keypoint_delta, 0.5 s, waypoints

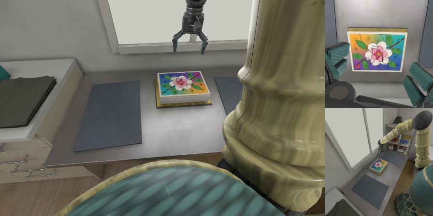R 123 320 622, 0 100 1, -98 0 19, 112. Base. Head -32 50. Camera 1430, 0 77 64, 100 0 0

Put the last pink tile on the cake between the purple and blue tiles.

done
